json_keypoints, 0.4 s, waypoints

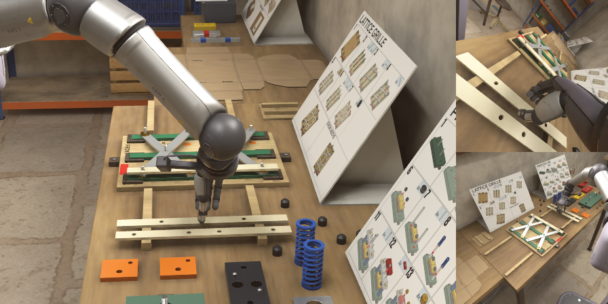R 403 -437 40, -10 3 -99, 30 95 0, 29, tips 13 19 105, 18 60 106, 4 60 105, -10 61 103. Base. Camera 70 -1491 628, 31 86 -40, 94 -33 1
{"arm": {"points": [414.5, -440.9, 159.6, 395.3, -460.3, 40.2, 410.1, -413.8, 40.3], "thumb": [12.9, 18.5, 104.7], "index": [17.8, 60.2, 105.6], "middle": [3.9, 59.6, 105.4], "ring": [-10.5, 60.6, 102.5]}, "base": [0.0, 0.0, 0.000]}

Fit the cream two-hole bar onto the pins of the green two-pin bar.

{"arm": {"points": [415.1, -440.2, 143.6, 395.4, -460.2, 24.4, 410.1, -413.9, 24.1], "thumb": [13.1, 19.0, 104.8], "index": [17.7, 59.3, 105.6], "middle": [3.9, 59.7, 105.4], "ring": [-10.5, 61.4, 102.5]}, "base": [0.0, 0.1, 0.000]}
